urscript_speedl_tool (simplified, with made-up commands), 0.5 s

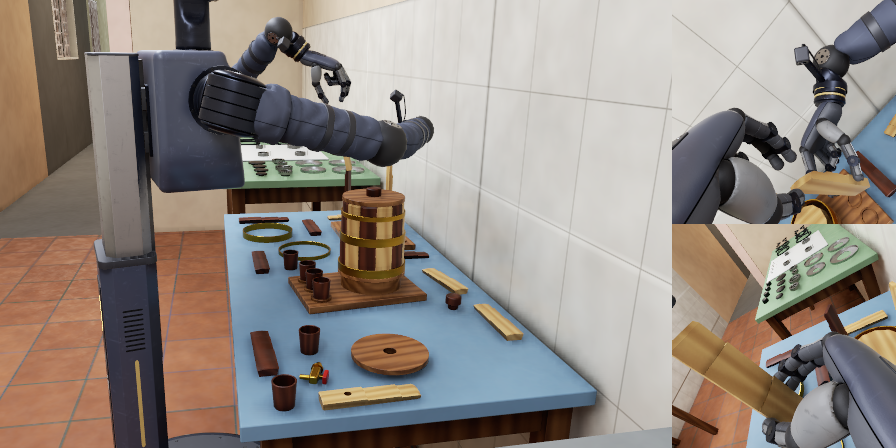R 37 246 1633, -93 37 6, 9 7 99, 33, tips 14 22 124, 24 69 125, 6 70 125, -10 43 56, -22 42 51. L -5 112 1638, 23 97 10, -97 22 5, 27, tips 15 -26 125, 24 -68 126, 6 -68 125, -10 -40 66, -21 -40 59. Base. Camera 559, 0 27 96, 100 -2 0

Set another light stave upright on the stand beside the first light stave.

right: speedl(in_tool([0.000, 0.000, 0.000, 0.00, 0.00, 0.00]), a=5)
right: rq_move(207)
right: set_thumb([0.000, 0.000, 0.000])
right: set_index([0.000, 0.000, 0.000])
right: set_middle([0.000, 0.000, 0.000])
right: set_ring([0.000, 0.000, 0.000])
right: set_little([0.000, 0.000, 0.000])
left: speedl(in_tool([0.003, 0.003, 0.034, 0.02, -0.02, -0.02]), a=5)
left: rq_move(222)
left: set_thumb([0.000, -0.015, 0.000])
left: set_index([0.000, 0.021, -0.001])
left: set_middle([0.000, 0.015, 0.000])
left: set_ring([0.000, 0.000, 0.000])
left: set_little([0.000, 0.000, 0.000])
set_base([0.000, 0.000, 0.000])
